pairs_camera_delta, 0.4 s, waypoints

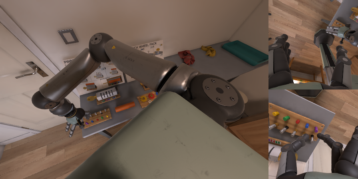R -328 204 593, 0 56 83, -67 62 -41, 21, tips 0 -21 145, 23 103 129, 0 18 146, -23 103 129. L -505 132 223, 0 56 83, 75 -55 37, 126, tips 0 76 145, 23 -74 147, 0 -74 147, -23 -74 147. Base. Head -41 56. Camera 690, 0 -56 -83

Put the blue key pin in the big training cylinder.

R: position x=-10 y=+26 z=+30 rotation rx=-0.9 ry=-0.7 rz=-0.6 grip=-1 thumb thumb_x=+0 thumb_y=+1 thumb_z=+0 index index_x=+0 index_y=+1 index_z=+0 middle middle_x=+0 middle_y=-1 middle_z=+0 ring ring_x=+0 ring_y=+1 ring_z=+0 | L: position x=+0 y=+0 z=+0 rotation rx=+0.0 ry=-0.1 rz=+0.0
